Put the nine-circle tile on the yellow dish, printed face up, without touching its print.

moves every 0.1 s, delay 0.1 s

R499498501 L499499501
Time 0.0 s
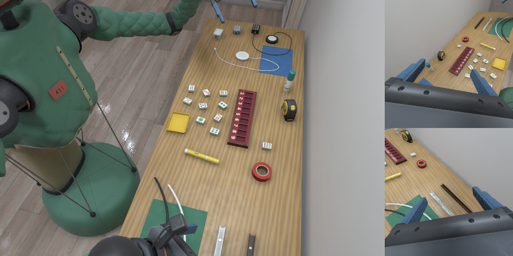C552 R509651287572562530560466427110e370689241 L538633475540551424410536476110e469704577

R499499501
R500499502
R502500504501501501500
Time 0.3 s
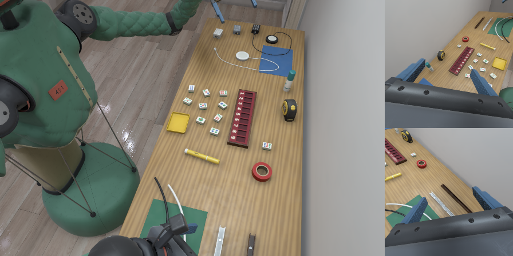C552 R509651287572562530560466427110e370689241 L538633475540551424410536476110e469704577

R503501507502501501500
R505502509503501501500e510502502 L499499500
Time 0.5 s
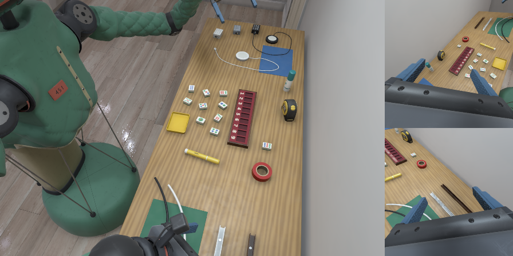C552 R509651288572562530559467427110e371689241 L538633475540551424410536476110e469704577

R507503512503502502500e513501502
R508503515503502503500e517503503
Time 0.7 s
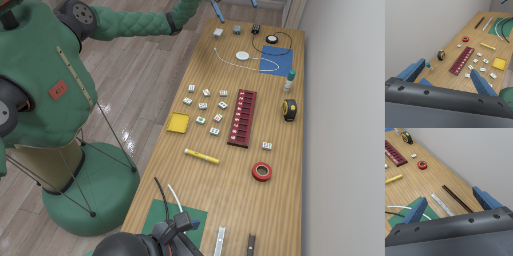C552 R511652290572562531559469425110e372689241 L538633474540551424410536476110e469704577

R510504518504502503500e520504504
R512505521505503503500e522504505
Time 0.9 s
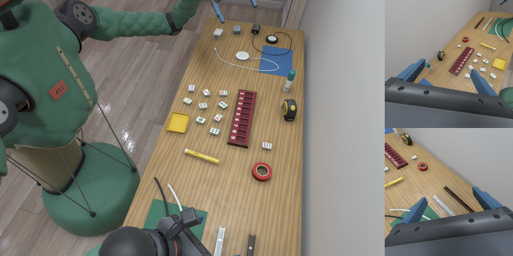C552 R512653293571563532559472424110e375689241 L538633474540551424410536476110e469704577

R513506523506503504500e523502505
R514506526506503505500e527501506
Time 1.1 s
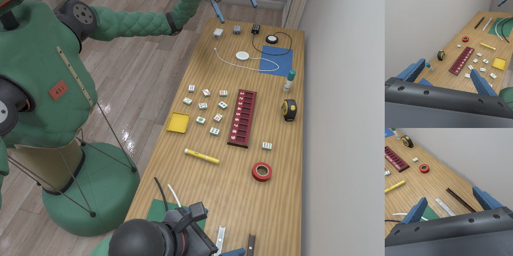C552 R515655297570564532558477422110e379689242 L538633474540551424410536476110e469704577

R515506529506504505500e529501507
R515506531505504505500e529499507
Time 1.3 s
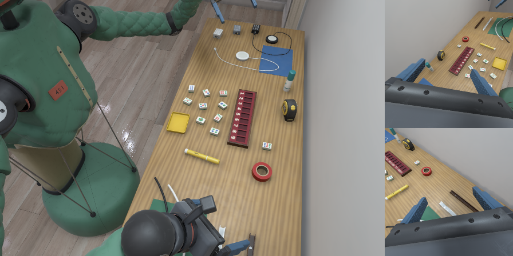C552 R519656302568565534557483419110e384689243 L538633474540551424410536476110e469704577

R515505534505504505500e531497508
R516505537506505506500e534496509
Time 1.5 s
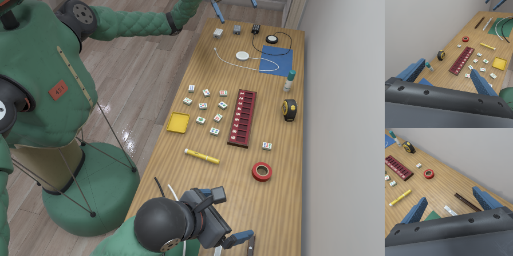C552 R522658309567566534555488417110e389688244 L538633474540551424410536476110e469704577

R516506539505505506500e534494509
R515506540505505506500e535492510
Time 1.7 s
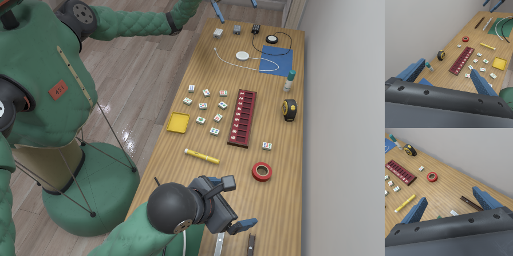C552 R526659317565568535552494415110e396687246 L538633475540551424410536476110e469704577

R514505541504505506500e536489511
R513505542504506506500e536488512
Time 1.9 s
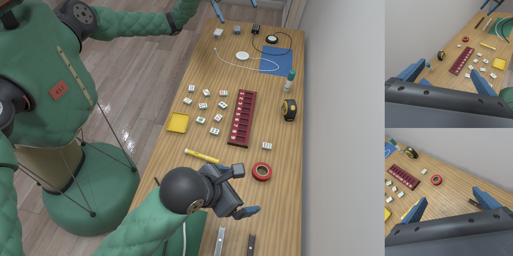C552 R529661326563569535549499413110e403685247 L538633475540551424410536476110e469704577

R513505544504506506500e537485513
R511505544503506506500e537483514
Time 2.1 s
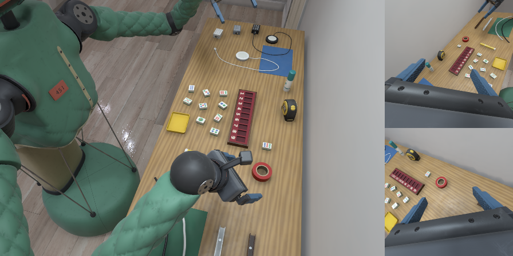C552 R533663335561571534545504411110e410682250 L538633475540551424410536476110e469704577

R510505543502507506500e536480514
R509505542501508506500e535479515
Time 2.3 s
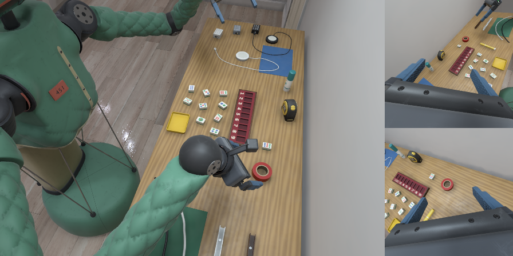C552 R535664345559574533540508409110e417678252 L538633475540551424410536476110e469704577

R507506542501508505500e535478517
R506506540500508504500e532476516
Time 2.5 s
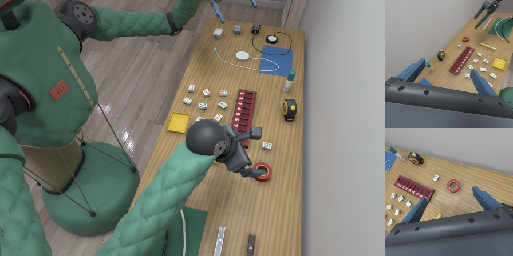C552 R538666354558576530534511407110e425673255 L538633475540551424410536476110e469704577

R505506537500508504500e530472515
R504505533499509503500e529472517
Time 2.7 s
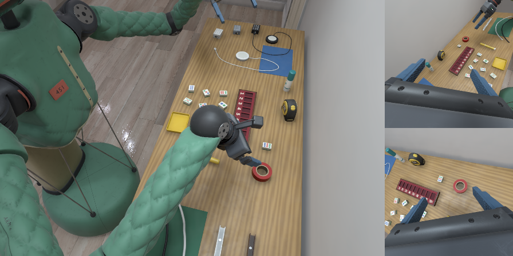C552 R539668363557578526528512405110e431667258 L538633475540551424410536476110e469704577

R503507530498509503500e527471517
R502506528498509502500e525471517
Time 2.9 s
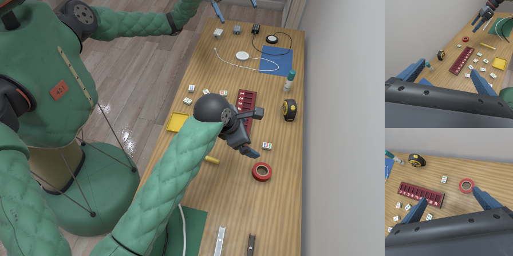C552 R541669370556580522521512403110e437661262 L538633475540551424410536476110e469704577

R502507524498509501500e522471516
R502506521498509500500e521470518
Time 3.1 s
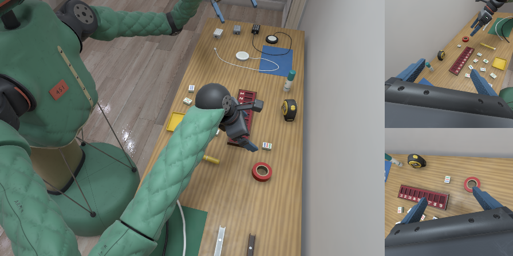C552 R541671377556581517514511402110e442654265 L538633475540551424410536476110e469704577

R501505517498509500500e519471518
R500506515497509500500e518472518
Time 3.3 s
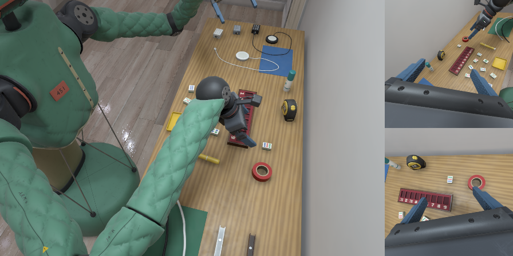C552 R542673382557581512507509401110e446647268 L538633475540551424410535476110e470704577

R501506511497509499500e516472518
R502504509497508498500e513472516
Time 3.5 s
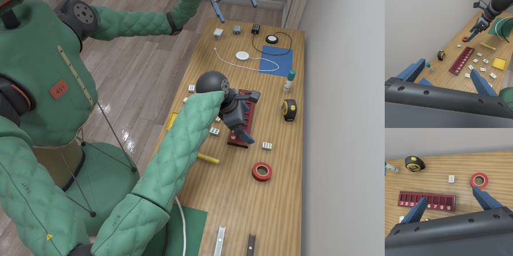C552 R543674384558581508502508400110e450640272 L538633475540551424410536476110e469704577

R501504506497508498500e512475516
R501503504498508498500e511478516
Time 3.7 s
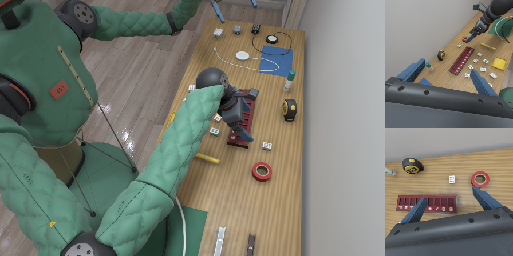C552 R543676387559581500494505400110e452633275 L538633475540551424410536476110e469704577

R501502502498507497500e508478513
R501502501498506497500e508480514
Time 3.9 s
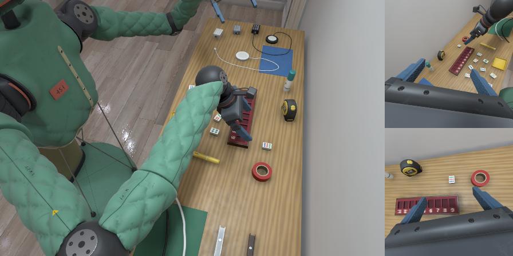C552 R544677388560580495488503401110e454628278 L538633475540551424410536476110e469704577

R501501499498506498500e507482513
R501500498498505498500e507486513
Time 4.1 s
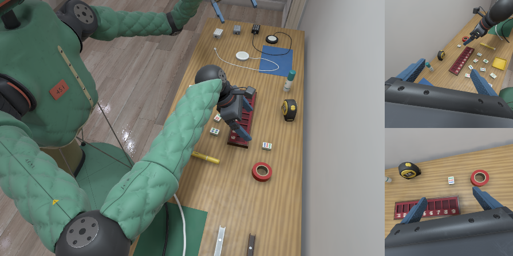C552 R544678389562578491484502401110e455623280 L538633475540551424410536476110e469704577

R500500499498504498500e506490510
R500500499499503498500e505493508
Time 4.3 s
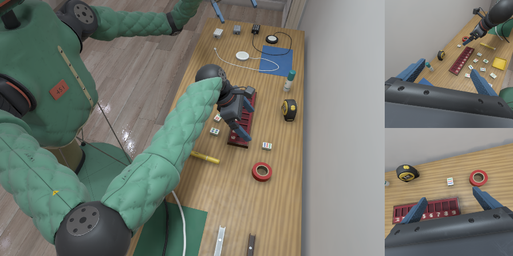C552 R545678388563577488479501402110e456619283 L538633475540551424410536476110e469704577

R500499498500503499500
R499498498500502499500e503496505
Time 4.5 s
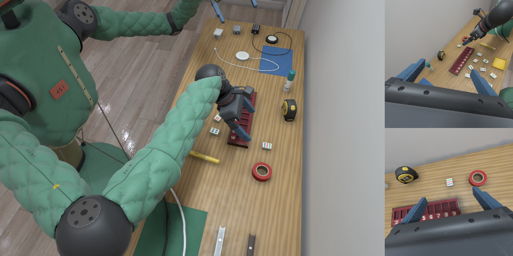C552 R545679388563576485477500403110e456616284 L538633475540551424410536476110e469704577

R499499499
hold
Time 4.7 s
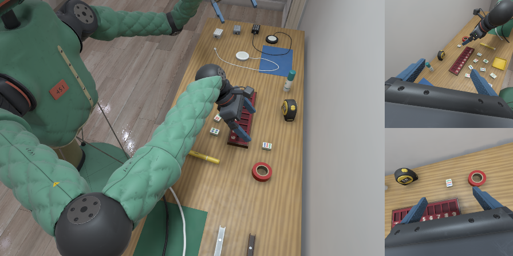C552 R545679388564576484475500403110e456615284 L538633475540551424410536476110e469704577

hold
hold
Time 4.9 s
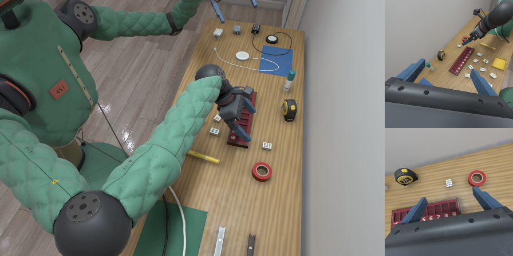C552 R545679388564575484475500403110e456614285 L538633475540551424410536476110e469704577

hold
R498498499
R497497499
hold
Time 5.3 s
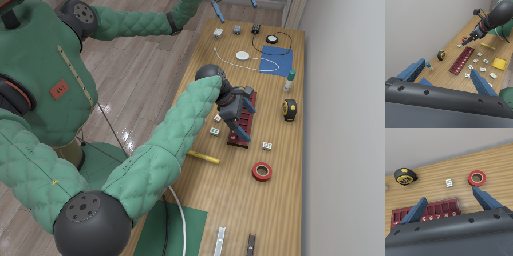C552 R545679388564576484475500403110e456614285 L538633475540551424410536476110e469704577

hold
R500500499500500500460
